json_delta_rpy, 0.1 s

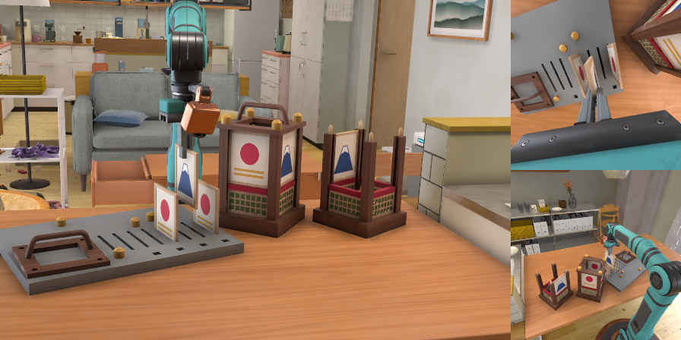R 534 -181 214, 0 0 -100, -6 100 0, 5. Camera 1846 -696 519, -86 45 -24, 46 89 3

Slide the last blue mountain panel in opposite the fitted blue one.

{"arm": {"position": {"x": 17.2, "y": 12.3, "z": 13.3}, "rotation": {"roll": -0.1, "pitch": 0.0, "yaw": -2.6}, "grip": 0.04}}
